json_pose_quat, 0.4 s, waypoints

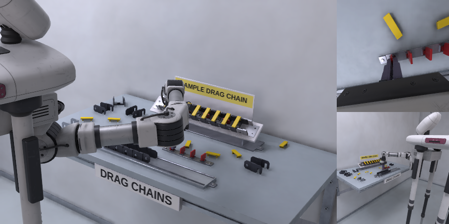R 782 26 879, 0 1 -100, 21 -98 0, 4. Base. Camera -379 -1183 1674, 64 68 -37, 74 -67 4
{"arm": {"position": [0.782, 0.026, 0.879], "rotation": [0.002, -0.995, -0.105, -0.002], "gripper": 0.004}, "base": [0.000, 0.000, 0.000]}

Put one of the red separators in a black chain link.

{"arm": {"position": [0.767, 0.040, 0.926], "rotation": [0.002, -0.977, -0.212, -0.003], "gripper": 0.000}}
